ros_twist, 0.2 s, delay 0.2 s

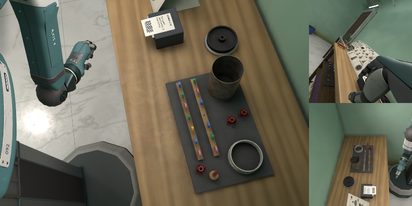R 253 338 155, 20 38 -90, 51 74 43, 27, tips 15 18 124, 15 76 126, 6 44 74. Base. Camera 418 -187 945, 1 36 -93, 97 -22 -8

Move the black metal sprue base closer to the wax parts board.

twist: {linear: {x: 0.228, y: 0.000, z: 0.052}, angular: {x: -0.14, y: 0.07, z: -0.36}}
gripper: {position: 0.028}
thumb: {thumb_x: 0.000, thumb_y: 0.000, thumb_z: 0.000}
index: {index_x: 0.000, index_y: 0.000, index_z: 0.000}
middle: {middle_x: 0.000, middle_y: 0.000, middle_z: 0.000}
cmd_vel: {linear: {x: 0.000, y: 0.000}, angular: {z: 0.00}}
